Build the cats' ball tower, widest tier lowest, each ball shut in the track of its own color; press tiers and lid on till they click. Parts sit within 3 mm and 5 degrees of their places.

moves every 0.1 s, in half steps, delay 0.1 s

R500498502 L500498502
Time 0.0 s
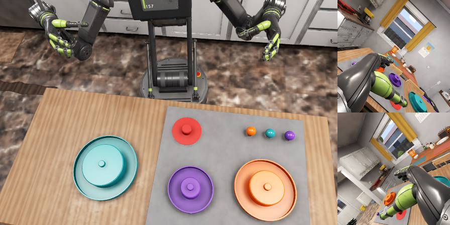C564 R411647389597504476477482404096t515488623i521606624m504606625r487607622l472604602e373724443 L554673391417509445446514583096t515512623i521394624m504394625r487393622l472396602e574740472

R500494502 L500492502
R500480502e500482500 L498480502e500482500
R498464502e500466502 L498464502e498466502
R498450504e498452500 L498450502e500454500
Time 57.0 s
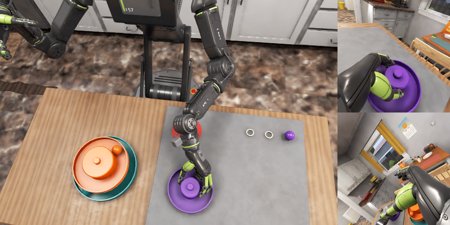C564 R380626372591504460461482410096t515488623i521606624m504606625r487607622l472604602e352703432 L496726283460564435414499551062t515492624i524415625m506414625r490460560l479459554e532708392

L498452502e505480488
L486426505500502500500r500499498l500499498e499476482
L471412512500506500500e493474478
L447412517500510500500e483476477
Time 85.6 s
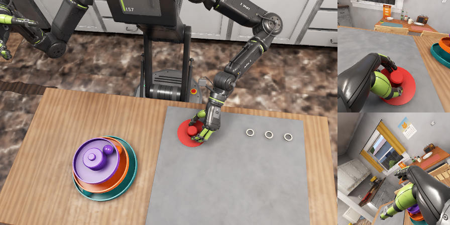C564 R381626372591504460461482410096t515488623i521606624m504606625r487607622l472604602e352703432 L500729337432571480481509598041t515482624i524425626m506426626r490460567l479461560e578694428

Lt500501500i500507500m500506500
Lt502482495i499509497m500508496r500500498l500500499
Lt504460485i497517494m499515492r500500497l500500497
Lt506447474i497523491m499521489r500500497
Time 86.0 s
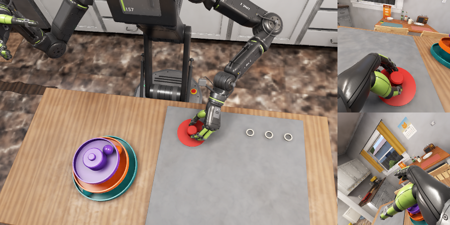C564 R381626372591504460461482410096t515488623i521606624m504606625r487607622l472604602e352703432 L500729337432571480481509598034t515480624i524431625m506431625r490460565l479460559e578694428

Lt505456481i497521493m500518492r500500497l501500497
Lt503465487i498517495m500515494r500500497
Lr500500497l501499498
Lr500500497l500500498
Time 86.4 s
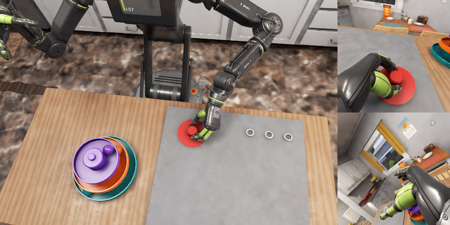C564 R381626372591504460461482410096t515488623i521606624m504606625r487607622l472604602e352703432 L500729337432570480481509598033t515478624i524430625m506431625r490460562l479460555e578694428

hold
L500494500r500499497l500500498
L500476500
L498450502
L496418500r500499498l500499499
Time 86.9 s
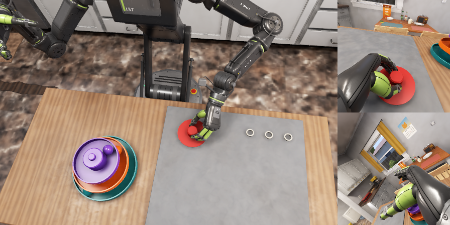C564 R381626372591504460461482410096t515488623i521606624m504606625r487607622l472604602e352703432 L500728337432571480481509598033t515478624i524430625m506431625r490459558l479460553e578693428

L490398497
L475392491500498500500t504463485i498519494m500516493r499499499l500499499
L461400484t504458482i497522493m500519492r499498499l500499499
L438422471500496502500t505454478i497524492m499521491
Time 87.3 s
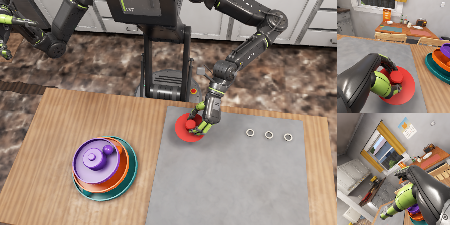C564 R381626372591504460461482410096t515488623i521606624m504606625r487607622l472604602e352703432 L498709336432571479480510598033t515478624i524430625m506431625r490458556l478459552e579687423

L418446460500494502500t506452476i497525491m499522490e423546410
L404466457500492500500e407542405
L398474460500492498500t505458482i497522493m500519492
L396476466500492500500t504461484i497520494m499518493
